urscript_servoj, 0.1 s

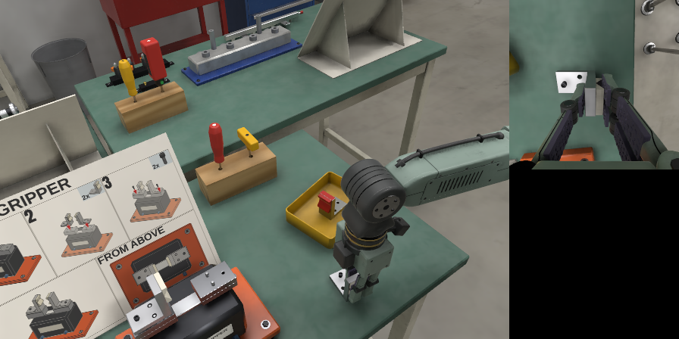R joints 66 94 -81 132 99 -94 -6, 577 5 48, 0 0 -100, -96 29 0, 19. Torso joints 615. Base. Camera 377 363 697, 59 -45 -67, -66 -75 -8
servoj([1.1460, 1.6436, -1.4164, 2.3069, 1.7307, -1.6353, -0.1025])
rq_move(214)
set_torso([0.615])
set_base([0.000, 0.000, 0.0000])

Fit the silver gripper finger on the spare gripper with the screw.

servoj([1.1454, 1.6510, -1.3981, 2.3036, 1.7479, -1.6444, -0.1024])
rq_move(235)
